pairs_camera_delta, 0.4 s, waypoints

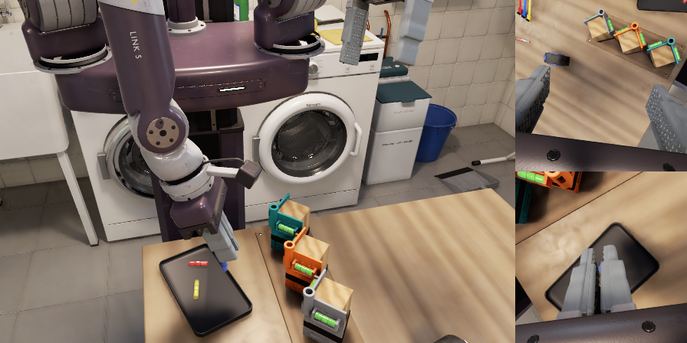R -45 115 642, 34 78 53, -8 59 -81, 8. L 154 -152 564, -16 97 16, -45 -22 86, 94. Camera 1434, 0 -81 -58

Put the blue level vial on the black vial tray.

R: position x=-10 y=+49 z=+17 rotation rx=-0.5 ry=+4.5 rz=+3.3 grip=-8 | L: position x=+0 y=+0 z=+0
